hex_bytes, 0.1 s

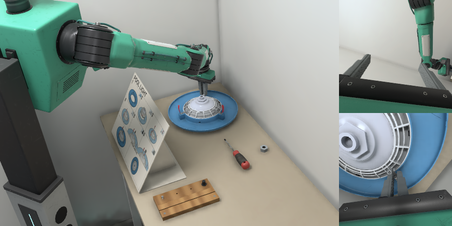R 39 1154 1770, 0 100 0, -82 0 57, 9. L -298 796 1609, 95 -27 14, 27 96 2, 110. Base. Camera 1202, -6 58 81, 99 10 0

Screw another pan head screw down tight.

8007F88027FF801669E64800800800800800800000800800800
